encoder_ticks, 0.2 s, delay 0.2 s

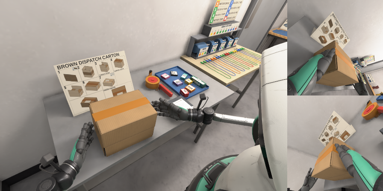R joints -13 61 -16 125 138 -8 8, 411 -113 179, 13 99 -1, 96 -13 -26, 29, tips 56 104 75, 27 143 97, 4 153 102, -17 145 97, -40 122 85. L joints -1 64 -20 112 149 -26 2, 436 149 182, -3 -100 -2, -97 3 24, 30, tips 55 -104 74, 27 -144 97, 4 -153 102, -18 -145 97, -39 -123 85. Torso joints 281. Base. Camera 103 228 692, 59 -46 -66, -56 -82 7
1901,2739,1864,3465,3620,1953,2143,29,56,104,75,27,143,97,4,153,102,-17,145,97,-40,122,85,2035,2779,1821,3324,3749,1751,2069,30,55,-104,74,27,-144,97,4,-153,102,-18,-145,97,-39,-123,85,281,0,0,2048

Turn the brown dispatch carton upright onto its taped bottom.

1985,2749,1762,3470,3602,2007,2162,30,56,104,75,27,143,97,4,154,101,-17,145,97,-40,123,85,2061,2759,1787,3343,3690,1787,2111,29,55,-103,75,27,-144,97,4,-153,102,-18,-145,97,-40,-123,85,282,0,0,2048
